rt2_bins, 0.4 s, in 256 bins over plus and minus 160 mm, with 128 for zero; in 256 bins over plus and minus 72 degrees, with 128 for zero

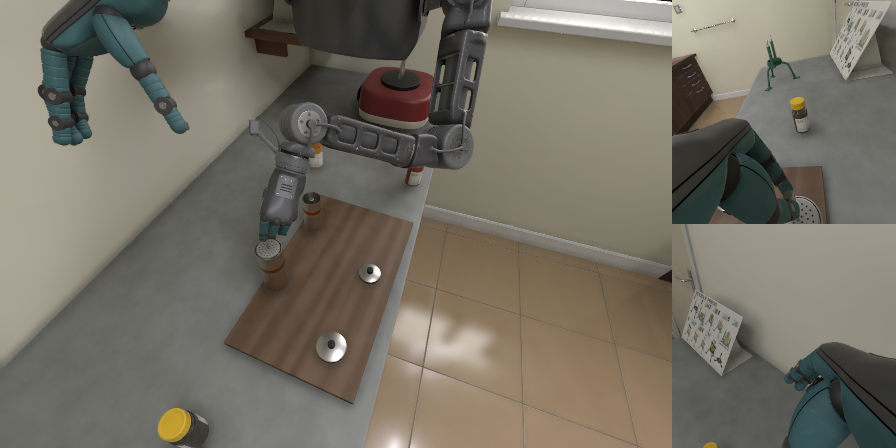R 698 -45 503, 39 25 -89, 41 -91 -7, 96, tips 15 -12 123, 21 106 124, 4 106 125, -13 107 122. L 570 -2 203, 12 -31 -94, -94 -34 -1, 0, tips 15 -36 125, 16 -58 126, 6 -45 63, -10 -43 56. Base. Camera 890 261 681, -62 -22 -76, -34 94 1

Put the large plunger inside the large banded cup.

0 128 128 128 128 128 128 0 128 128 128 128 128 128 128 128 128 128 128 128 128 128 97 128 128 128 255 128 128 128 128 128 128 128 128 128 128 128 128 128 128 128
